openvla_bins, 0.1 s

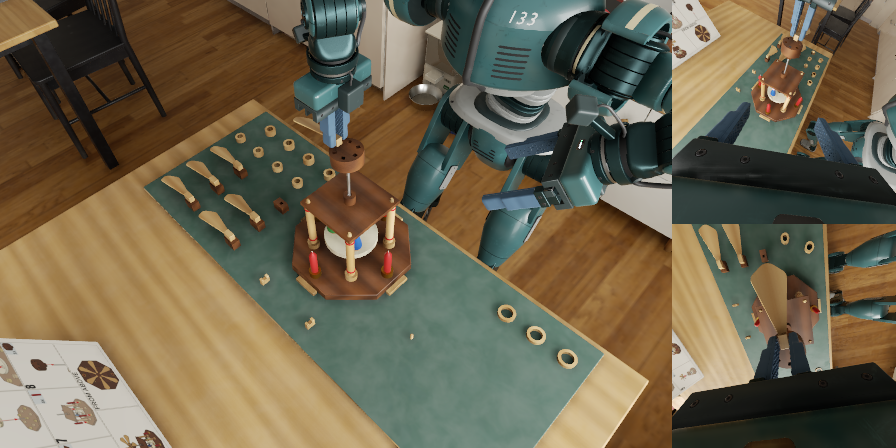R -1 -140 779, 2 59 81, 71 -58 40, 15. L 225 -65 662, -66 9 74, 47 -72 51, 90. Base. Camera 833, -5 -61 -79

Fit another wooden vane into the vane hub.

128 125 124 128 128 128 35 128 128 128 128 128 128 209 128 128 128
